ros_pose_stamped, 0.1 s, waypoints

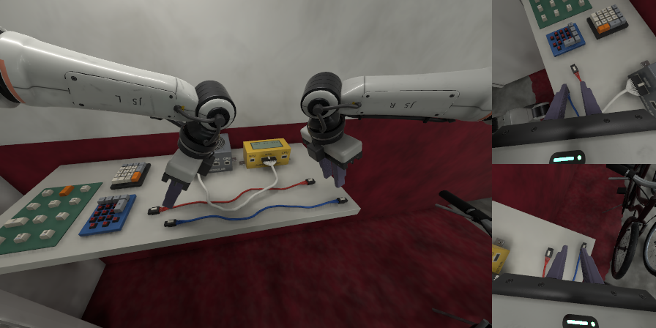R 476 -287 78, 11 -45 -89, -96 -29 3, 31. L 449 145 78, 9 49 -86, 98 -18 0, 31. Base. Head -6 37. Camera 156 -8 386, 80 -8 -60, -10 -100 0
right_pose: {position: {x: 0.4758, y: -0.2867, z: 0.0780}, orientation: {x: 0.782, y: -0.576, z: 0.182, w: 0.153}}
right_gripper: {position: 0.0311}
left_pose: {position: {x: 0.4490, y: 0.1454, z: 0.0783}, orientation: {x: -0.740, y: -0.620, z: -0.198, w: 0.168}}
left_gripper: {position: 0.0312}
base: {forward: 0.0000, left: 0.0000, turn_left: 0.000}
head: {pan: -0.097, tilt: 0.645}

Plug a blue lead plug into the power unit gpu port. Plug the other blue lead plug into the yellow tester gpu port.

right_pose: {position: {x: 0.4510, y: -0.3123, z: 0.0576}, orientation: {x: 0.702, y: -0.665, z: 0.185, w: 0.176}}
left_pose: {position: {x: 0.4232, y: 0.1504, z: 0.0569}, orientation: {x: -0.663, y: -0.702, z: -0.179, w: 0.190}}
base: {forward: -0.0003, left: 0.0000, turn_left: 0.000}
head: {pan: -0.100, tilt: 0.631}
